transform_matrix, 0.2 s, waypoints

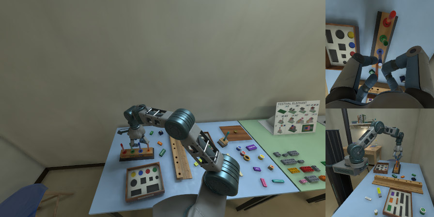R 491 287 920, 0 0 -100, 85 -53 0, 22, tips 0 -20 157, 21 0 124, 0 20 157, -21 0 125. Base. Camera 26 157 1567, 79 -6 -61, -8 -100 0
matrix: 0.534 0.845 0.000 0.491 0.845 -0.534 0.004 0.287 0.003 -0.002 -1.000 0.920; gripper: 0.022; thumb: 0.000 -0.020 0.157; index: 0.021 0.000 0.124; middle: 0.000 0.020 0.157; ring: -0.021 0.000 0.125
base: 0.000 0.000 0.000

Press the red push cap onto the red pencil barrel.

matrix: 0.512 0.859 0.000 0.490 0.859 -0.512 0.003 0.286 0.003 -0.002 -1.000 0.958; gripper: 0.021; index: 0.021 0.000 0.125
